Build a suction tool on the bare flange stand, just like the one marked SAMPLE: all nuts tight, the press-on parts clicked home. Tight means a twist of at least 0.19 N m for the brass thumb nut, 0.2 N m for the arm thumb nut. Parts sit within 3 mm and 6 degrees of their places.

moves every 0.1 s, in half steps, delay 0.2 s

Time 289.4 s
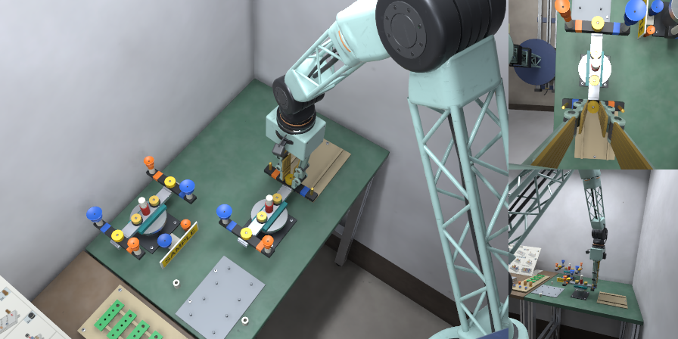C557 R522794437500600500436500577027e559612381

R500498500500584500500
R500498500499582498500
R500498500500582500500
R500498500500582500500
R500498500500582500500
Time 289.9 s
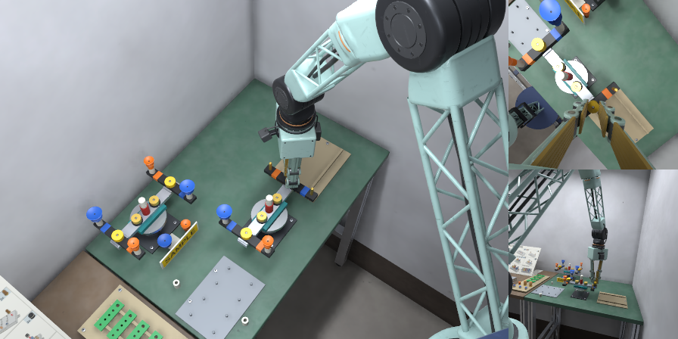C557 R522794437500600500500500600027e559612381

R500498500499582498500
R500498500500564500500
R500498500500538500510
R500498500500518500509
hold
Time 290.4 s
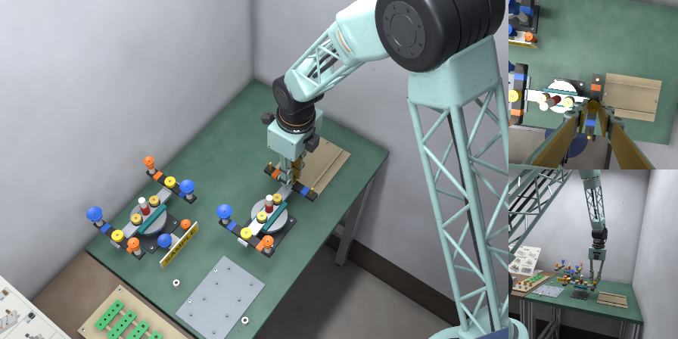C557 R522794437500600500564500577027e559612381

hold
R500500500500496500500
R500502500500472500500
R500500500500440500500
R500500500500422500500
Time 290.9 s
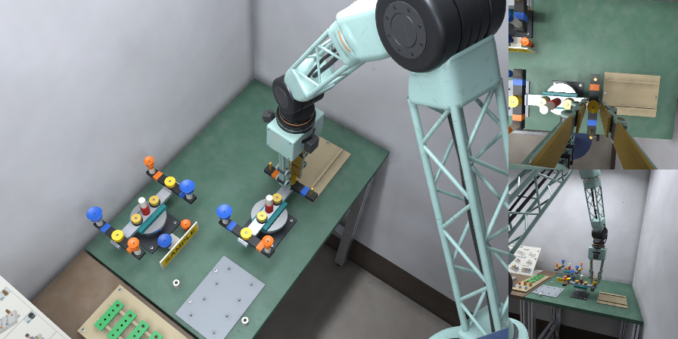C557 R522794437500600500564500577036e559612381

R500500500500416500500
R500500500498416501500
R500500500498418501500
R500500500501418502500
R500500500501416502500
